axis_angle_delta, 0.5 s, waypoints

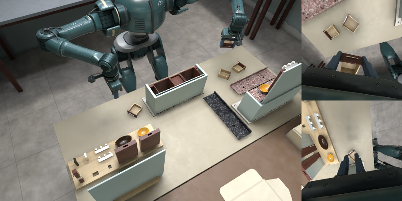R 399 -337 210, 0 0 -100, -100 -1 0, 18. L 364 385 195, -20 14 -97, -55 -84 -1, 60. Base. Camera 1047 -494 1039, -52 28 -81, 48 88 0

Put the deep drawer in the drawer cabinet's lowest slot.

right position: 0.0 0.0 0.0; rotation: 0.85 0.52 -0.02 0.3
left position: -4.1 -13.4 1.1; rotation: 0.03 0.04 -1.00 46.4; gripper: 5.4
base: 0.0 0.0 0.0
